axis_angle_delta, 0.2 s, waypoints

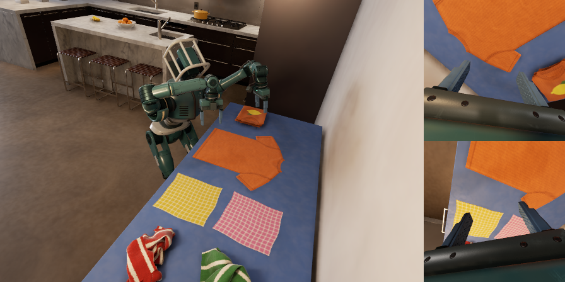R 429 -108 1097, 20 -5 -98, 44 90 5, 84. L 488 216 1120, 19 10 -98, -91 40 -13, 85. Base. Camera 1235 -882 1761, -58 58 -57, 65 75 10

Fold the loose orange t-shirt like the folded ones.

right position: -2.1 3.2 -2.0; rotation: 0.25 0.25 -0.94 4.3; gripper: 8.1
left position: -0.3 1.8 -2.4; rotation: -0.19 0.11 0.98 9.5; gripper: 8.1
base: 0.0 0.0 0.0
